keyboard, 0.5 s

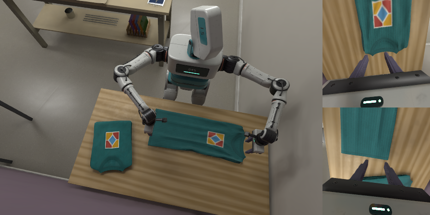R -66 1224 360, 0 100 0, -18 0 -98, 60. L 544 1224 247, 0 100 -1, 18 1 98, 61. Base. Camera 1384, 0 92 39, 100 0 0

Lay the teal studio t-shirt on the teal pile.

R> d3 r11 w17 L> d3 r10 w17
